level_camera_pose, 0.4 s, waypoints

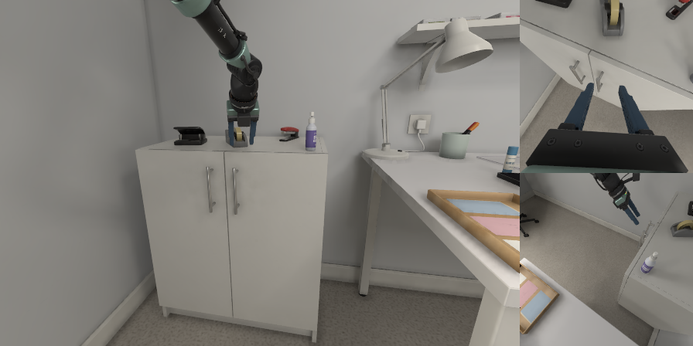R -56 104 728, -10 76 64, 99 -1 16, 47. Camera 956, 0 27 96, 100 1 0
R486526432490576564599499516047

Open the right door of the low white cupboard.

R486552432
